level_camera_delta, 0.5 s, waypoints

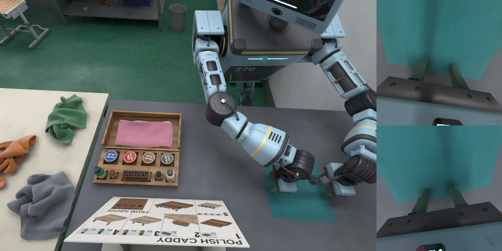R 377 755 217, 0 100 -1, -6 -1 -100, 49. L 579 755 208, 0 100 0, 5 0 100, 52. Base. Camera 770, 4 84 54, 100 -4 0

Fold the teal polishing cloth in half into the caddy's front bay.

R500505500 L500505500500500500497 B500500500
